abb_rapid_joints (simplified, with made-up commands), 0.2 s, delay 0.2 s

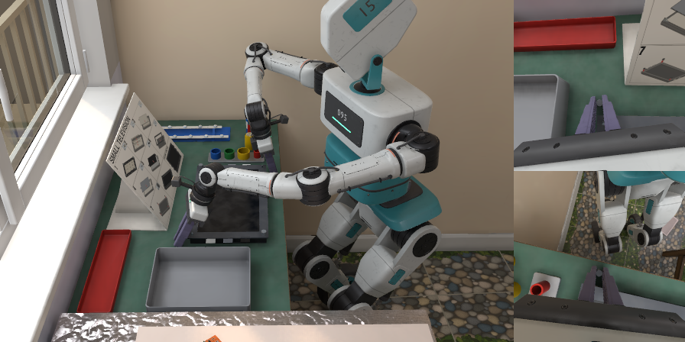R joints 87 72 -104 137 -89 81 -96, 243 -246 755, -23 8 -97, 34 94 0, 15. L joints 82 -5 -94 47 -110 61 -140, 661 -58 757, 42 -13 -90, -29 -96 0, 15. Torso joints 253. Base. Camera 1008 1239 1949, -35 -74 -58, -90 43 -1
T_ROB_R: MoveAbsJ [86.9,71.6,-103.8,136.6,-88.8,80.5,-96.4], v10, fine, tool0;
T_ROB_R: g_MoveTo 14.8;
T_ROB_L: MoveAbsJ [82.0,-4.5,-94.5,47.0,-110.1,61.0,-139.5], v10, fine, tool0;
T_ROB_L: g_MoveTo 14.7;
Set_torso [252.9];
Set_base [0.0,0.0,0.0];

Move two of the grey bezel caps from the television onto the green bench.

T_ROB_R: MoveAbsJ [86.9,71.5,-103.7,136.4,-88.7,80.6,-96.5], v10, fine, tool0;
T_ROB_R: g_MoveTo 33.8;
T_ROB_L: MoveAbsJ [82.0,-4.5,-94.5,47.1,-110.1,61.0,-139.5], v10, fine, tool0;
T_ROB_L: g_MoveTo 33.7;
Set_base [-0.1,0.0,0.0];
